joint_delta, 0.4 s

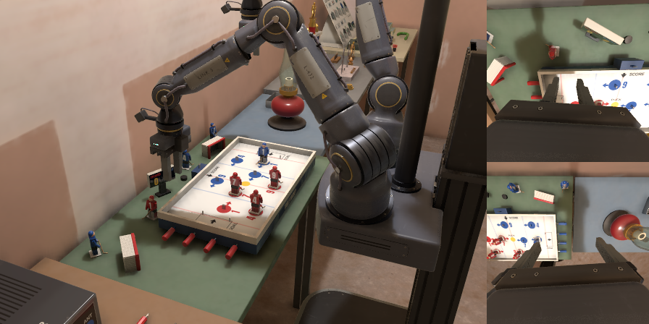R joints -7 24 -6 72 -18 85 0, 509 -272 323, 0 0 -100, 7 -100 0, 110. L joints -36 54 -56 85 27 57 -27, 540 204 132, 2 0 -100, -13 -99 0, 34. Torso joints 487. Base. Camera -46 1136 746, 34 -81 -47, -92 -38 0

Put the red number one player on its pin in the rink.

R500499500501500500500500 L618579531363520532455500 B500500500
